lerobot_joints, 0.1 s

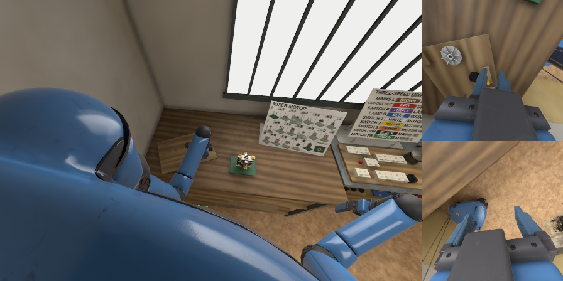R joints 31 15 99 0 -113 -31, 452 -441 201, 0 0 -100, 0 -100 0, 94. L joints 10 0 98 0 -98 -72, 432 274 96, 0 0 -100, -89 -46 0, 26. Torso joints 830. Base. Head 30 58. Camera 90 34 921, 46 27 -85, 50 -87 0
{"right_j1.pos": 31.2, "right_j2.pos": 14.8, "right_j3.pos": 98.6, "right_j4.pos": 0.0, "right_j5.pos": -113.4, "right_j6.pos": -31.2, "right_grip.pos": 100, "left_j1.pos": 9.5, "left_j2.pos": 0.0, "left_j3.pos": 98.1, "left_j4.pos": 0.2, "left_j5.pos": -98.1, "left_j6.pos": -72.1, "left_grip.pos": 27, "t1.pos": 830.0, "forward.pos": 0.0, "left.pos": 0.0, "turn_left.pos": 0.0, "pan.pos": 30.0, "tilt.pos": 58.0}

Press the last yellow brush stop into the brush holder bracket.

{"right_j1.pos": 31.2, "right_j2.pos": 14.8, "right_j3.pos": 98.6, "right_j4.pos": 0.0, "right_j5.pos": -113.4, "right_j6.pos": -31.2, "right_grip.pos": 100, "left_j1.pos": 13.3, "left_j2.pos": -0.3, "left_j3.pos": 96.9, "left_j4.pos": 0.2, "left_j5.pos": -96.6, "left_j6.pos": -66.9, "left_grip.pos": 24, "t1.pos": 830.0, "forward.pos": 0.1, "left.pos": 0.0, "turn_left.pos": 0.0, "pan.pos": 30.0, "tilt.pos": 58.0}
